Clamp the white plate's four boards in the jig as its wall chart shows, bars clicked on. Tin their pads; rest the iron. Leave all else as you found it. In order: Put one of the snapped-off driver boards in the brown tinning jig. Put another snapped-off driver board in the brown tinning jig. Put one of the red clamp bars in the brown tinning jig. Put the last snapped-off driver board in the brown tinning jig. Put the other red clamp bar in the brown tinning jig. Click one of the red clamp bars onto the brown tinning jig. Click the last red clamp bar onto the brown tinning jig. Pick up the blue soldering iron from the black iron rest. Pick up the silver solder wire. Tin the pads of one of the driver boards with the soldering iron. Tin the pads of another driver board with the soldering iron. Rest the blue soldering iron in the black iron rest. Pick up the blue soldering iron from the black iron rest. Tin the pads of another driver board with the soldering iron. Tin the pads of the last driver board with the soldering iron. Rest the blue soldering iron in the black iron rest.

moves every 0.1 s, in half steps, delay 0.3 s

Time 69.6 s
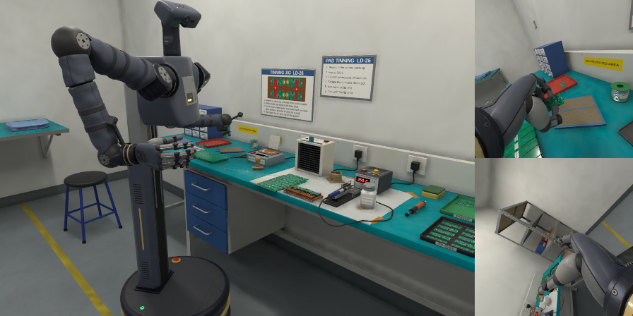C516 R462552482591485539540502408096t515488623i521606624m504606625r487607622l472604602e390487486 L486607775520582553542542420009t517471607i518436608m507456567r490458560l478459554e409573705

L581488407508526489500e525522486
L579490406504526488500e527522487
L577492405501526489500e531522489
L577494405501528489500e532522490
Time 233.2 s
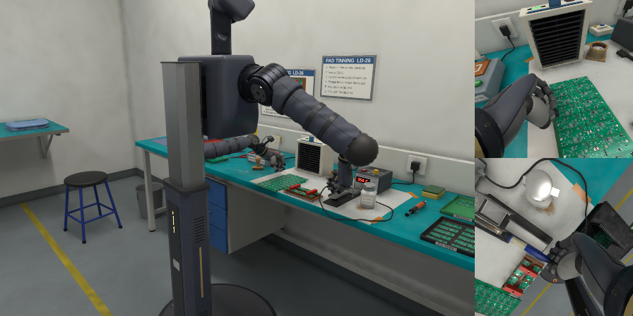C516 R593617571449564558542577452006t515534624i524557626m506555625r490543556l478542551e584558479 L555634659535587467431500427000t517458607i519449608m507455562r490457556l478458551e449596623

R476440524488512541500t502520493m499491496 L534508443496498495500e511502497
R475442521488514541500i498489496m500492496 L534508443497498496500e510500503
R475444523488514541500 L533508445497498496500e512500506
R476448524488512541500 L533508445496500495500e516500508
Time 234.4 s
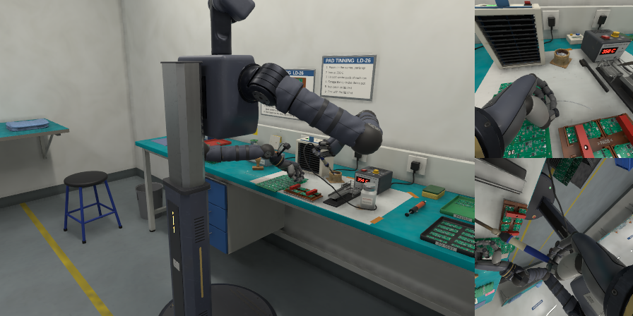C516 R579585586427526564461561431006t515535624i525556626m506555625r490543556l478542551e594554499 L574636629544581461434500425000t517458607i519449608m507455562r490457556l478458551e455596624

R487492529489514539500e495518527
R487494529487514538500
R487492529487512538500
R490494524490510531500t502516495i497491497m499492497
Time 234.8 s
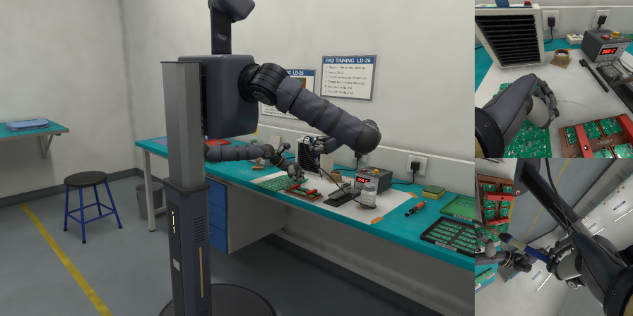C516 R577582593429511569439539431006t515535624i525556625m506555625r490543556l478542551e595556505 L574636629544581461434500425000t517458607i519449608m507455562r490457556l478458551e455596624

R492496516493508521500t501514496i498492497m499493497
Rt501513496m500494497
R497498501501502503500
Ri498493497
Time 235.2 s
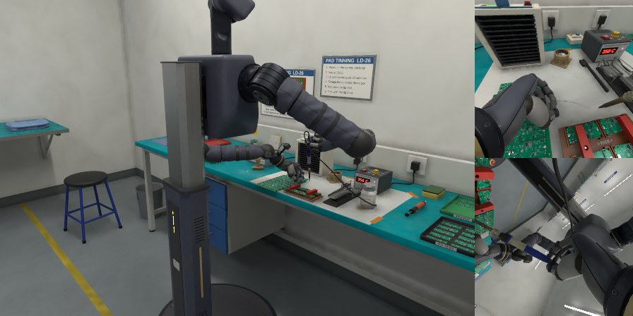C516 R574580599433500575426516434006t515534624i524556626m506555625r490543556l478542551e593560510 L574636629544581461434500425000t517458607i519449608m507455562r490457556l478458551e455596624

R500500500500500500500
hold
hold
hold
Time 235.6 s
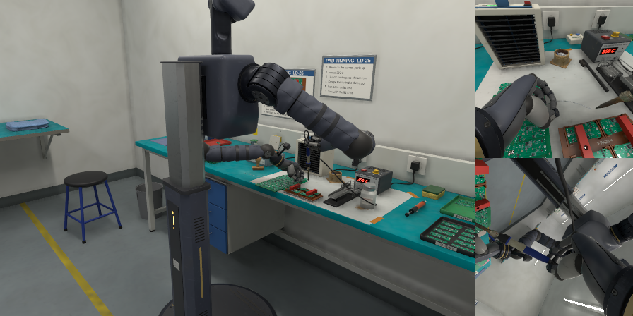C516 R574580599434498575425514435006t515534624i524555625m507555625r490543556l478542551e592561510 L574636629544581461434500425000t517458607i519449608m507455562r490457556l478458551e455596624

hold
hold
hold
hold
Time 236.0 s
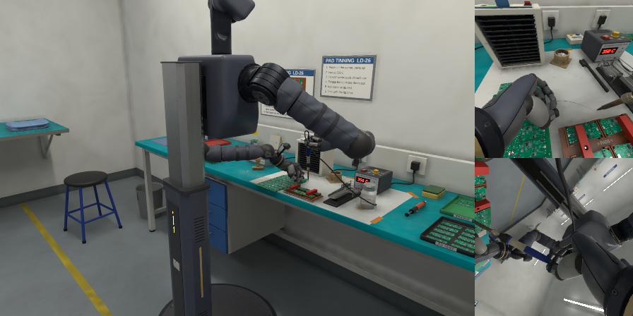C516 R574580599434498575425514435006t515534624i524556625m507555625r490543556l478542551e592561510 L574636629544581461434500425000t517458607i519449608m507455562r490457556l478458551e455596624

hold
Rt502514495
hold
hold
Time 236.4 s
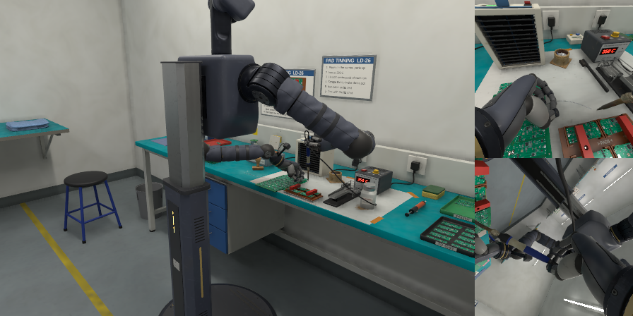C516 R574580599434498575425514435006t515534624i524556625m507555625r490543556l478542551e592561510 L574636629544581461434500425000t517458607i519449608m507455562r490457556l478458551e455596624

hold
hold
hold
hold
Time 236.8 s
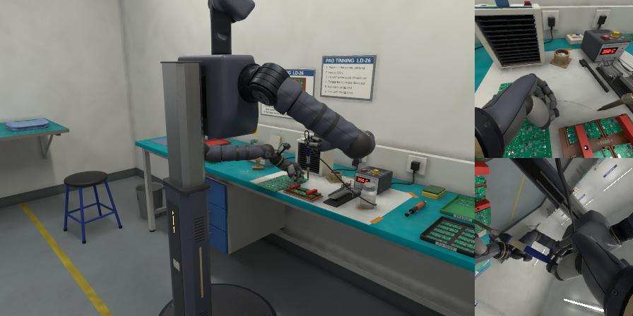C516 R574580599434498575425514435006t515534624i524556625m507555625r490543556l478542551e592561510 L574636629544581461434500425000t517458607i519449608m507455562r490457556l478458551e455596624

hold
hold
hold
hold
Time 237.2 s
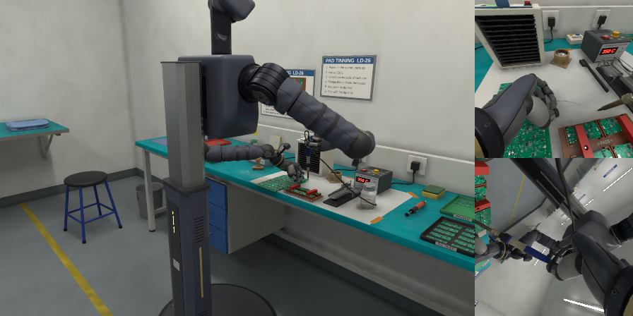C516 R574580599434498575425514435006t515534624i524556625m507555625r490543556l478542551e592561510 L574636629544581461434500425000t517458607i519449608m507455562r490457556l478458551e455596624

hold
hold
hold
hold
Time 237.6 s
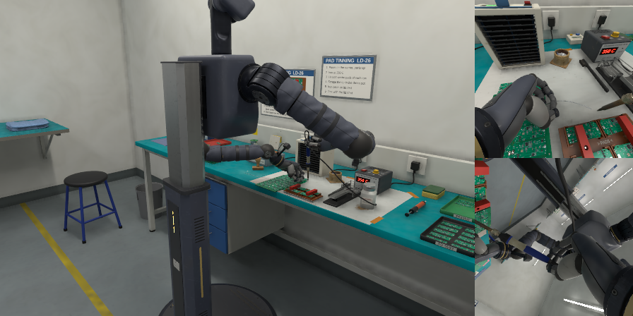C516 R574580599434498575425514435006t515534624i524556625m507555625r490543556l478542551e592561510 L574636629544581461434500425000t517458607i519449608m507455562r490457556l478458551e455596624

hold
hold
hold
hold
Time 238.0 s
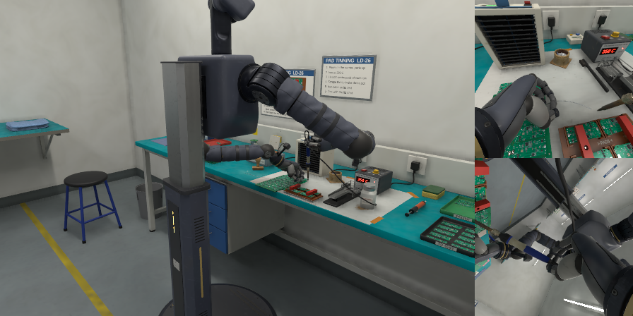C516 R574580599434498575425514435006t515534624i524556625m507555625r490543556l478542551e592561510 L574636629544581461434500425000t517458607i519449608m507455562r490457556l478458551e455596624

hold
hold
hold
hold
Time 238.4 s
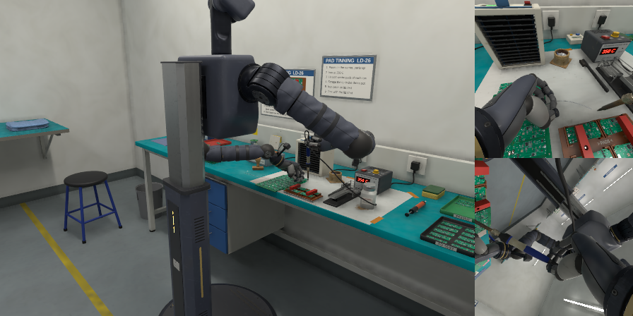C516 R574580599434498575425514435006t515534624i524556625m507555625r490543556l478542551e592561510 L574636629544581461434500425000t517458607i519449608m507455562r490457556l478458551e455596624

hold
Rt503514495
hold
hold
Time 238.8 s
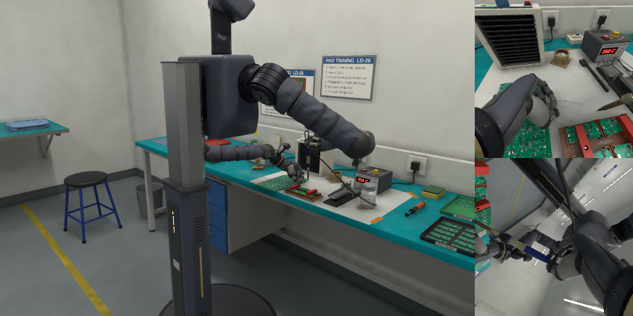C516 R574580599434498575425514435006t515534624i524556625m507555625r490543556l478542551e592561510 L574636629544581461434500425000t517458607i519449608m507455562r490457556l478458551e455596624

hold
hold
hold
hold
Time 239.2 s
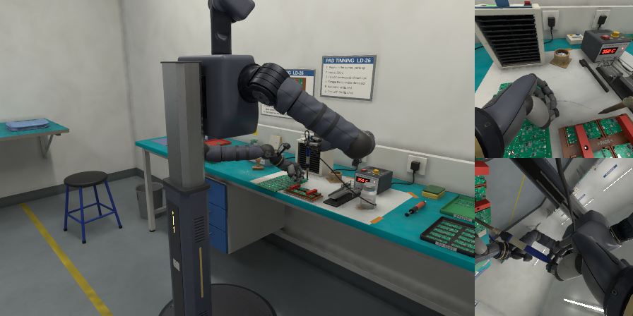C516 R574580599434498575425514435006t516534624i524556625m507555625r490543556l478542551e592561510 L574636629544581461434500425000t517458607i519449608m507455562r490457556l478458551e455596624

hold
hold
hold
hold
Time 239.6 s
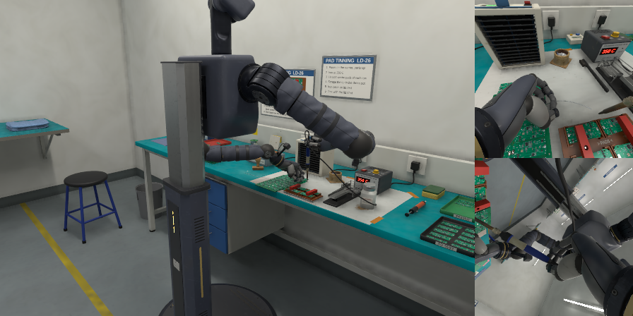C516 R574580599434498575425514435006t516534624i524556625m507555625r490543556l478542551e592561510 L574636629544581461434500425000t517458607i519449608m507455562r490457556l478458551e455596624

hold
hold
hold
hold
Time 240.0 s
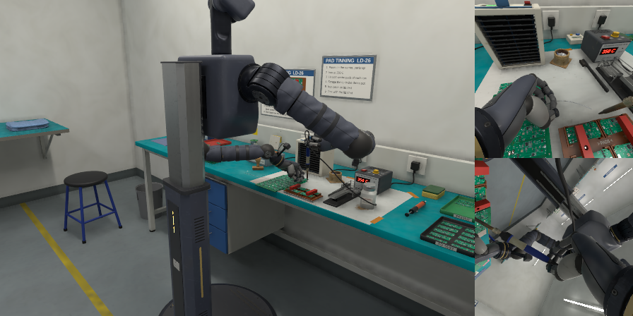C516 R574580599434498575425514435006t516534624i524556625m507555625r490543556l478542551e592561510 L574636629544581461434500425000t517458607i519449608m507455562r490457556l478458551e455596624

hold
hold
hold
hold
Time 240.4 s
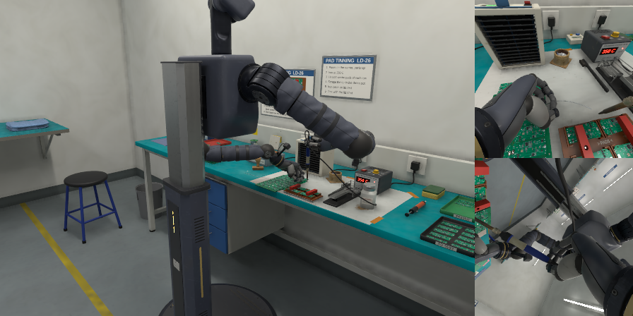C516 R574580599434498575425514435006t516534624i524556625m507555625r490543556l478542551e592561510 L574636629544581461434500425000t517458607i519449608m507455562r490457556l478458551e455596624

hold
hold
hold
hold
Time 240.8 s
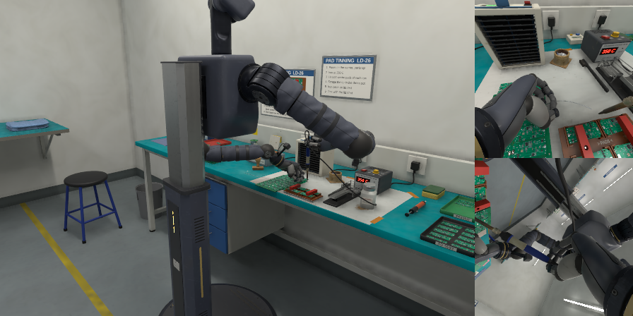C516 R574580599434498575425514435006t516534624i524556625m507555625r490543556l478542551e592561510 L574636629544581461434500425000t517458607i519449608m507455562r490457556l478458551e455596624

hold
hold
hold
hold
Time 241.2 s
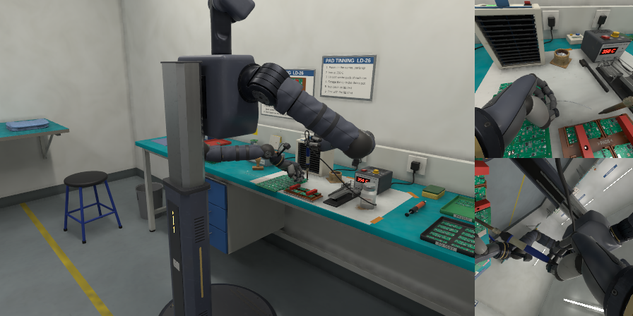C516 R574580599434498575425514435006t516534624i524556625m507555625r490543556l478542551e592561510 L574636629544581461434500425000t517458607i519449608m507455562r490457556l478458551e455596624

hold
hold
hold
hold
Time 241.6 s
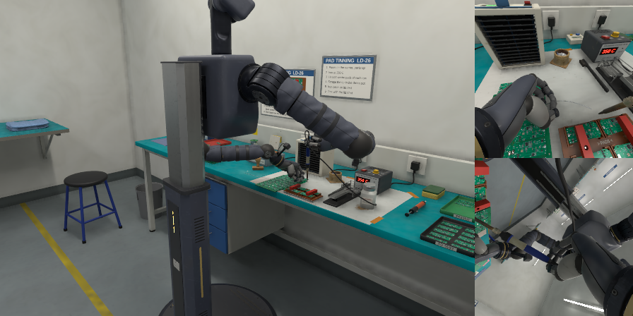C516 R574580599434498575425514435006t516534624i524556625m507555625r490543556l478542551e592561510 L574636629544581461434500425000t517458607i519449608m507455562r490457556l478458551e455596624

hold
hold
hold
hold
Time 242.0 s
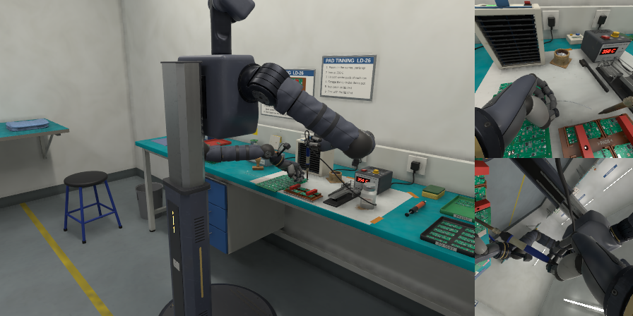C516 R574580599434498575425514435006t516534624i524556625m507555625r490543556l478542551e592561510 L574636629544581461434500425000t517458607i519449608m507455562r490457556l478458551e455596624

hold
hold
hold
Rt501514496
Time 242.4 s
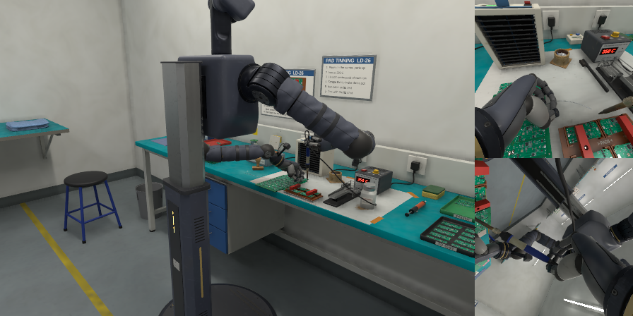C516 R574580599434498575425514435006t516534624i524556625m507555625r490543556l478542551e592561510 L574636629544581461434500425000t517458607i519449608m507455562r490457556l478458551e455596624

hold
hold
hold
hold
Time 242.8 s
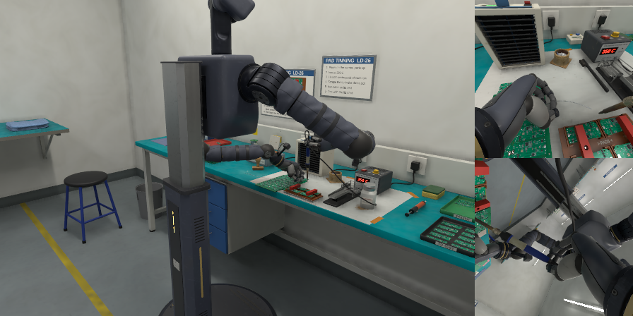C516 R574580599434498575425514435006t516534624i524556625m507555625r490543556l478542551e592561510 L574636629544581461434500425000t517458607i519449608m507455562r490457556l478458551e455596624

hold
hold
hold
hold
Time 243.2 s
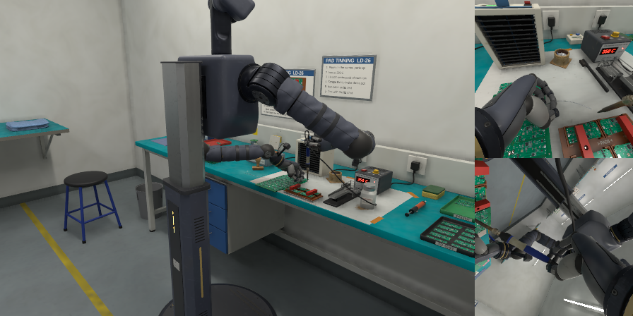C516 R574580599434498575425514435006t516534624i524556625m507555625r490543556l478542551e592561510 L574636629544581461434500425000t517458607i519449608m507455562r490457556l478458551e455596624

hold
hold
hold
hold
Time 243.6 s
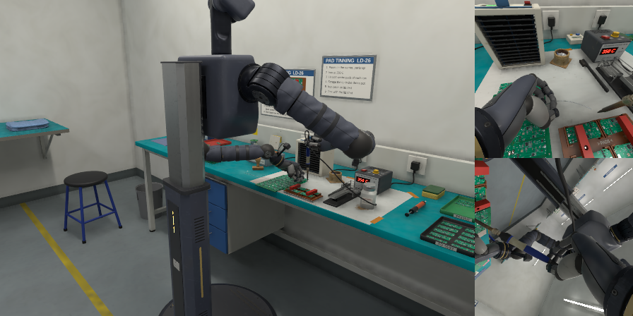C516 R574580599434498575425514435006t516534624i524556625m507555625r490543556l478542551e592561510 L574636629544581461434500425000t517458607i519449608m507455562r490457556l478458551e455596624

hold
hold
hold
hold
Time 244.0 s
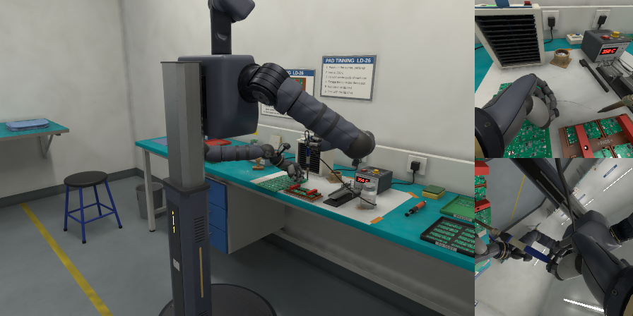C516 R574580599434498575425514435006t516534624i524556625m507555625r490543556l478542551e592561510 L574636629544581461434500425000t517458607i519449608m507455562r490457556l478458551e455596624

hold
hold
hold
hold
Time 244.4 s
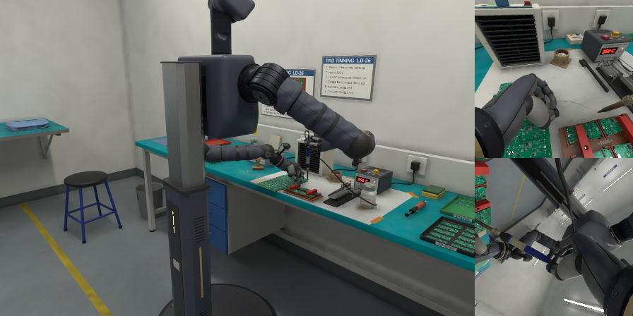C516 R574580599434498575425514435006t516534624i524556625m507555625r490543556l478542551e592561510 L574636629544581461434500425000t517458607i519449608m507455562r490457556l478458551e455596624

hold
hold
hold
hold
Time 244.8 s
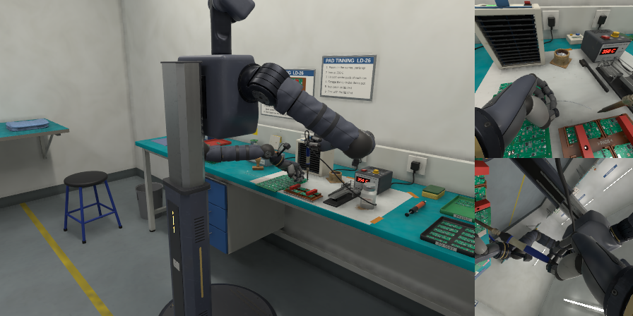C516 R574580599434498575425514435006t516534624i524556625m507555625r490543556l478542551e592561510 L574636629544581461434500425000t517458607i519449608m507455562r490457556l478458551e455596624

hold
hold
hold
hold
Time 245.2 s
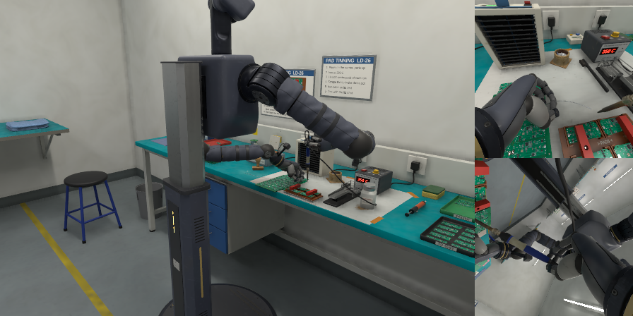C516 R574580599434498575425514435006t516534624i524556625m507555625r490543556l478542551e592561510 L574636629544581461434500425000t517458607i519449608m507455562r490457556l478458551e455596624

hold
hold
hold
hold
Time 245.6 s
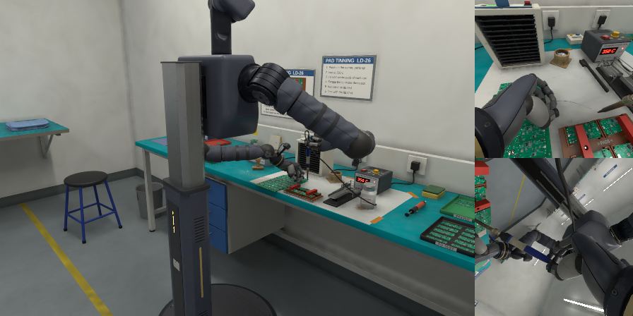C516 R574580599434498575425514435006t516534624i524556625m507555625r490543556l478542551e592561510 L574636629544581461434500425000t517458607i519449608m507455562r490457556l478458551e455596624

hold
hold
hold
hold
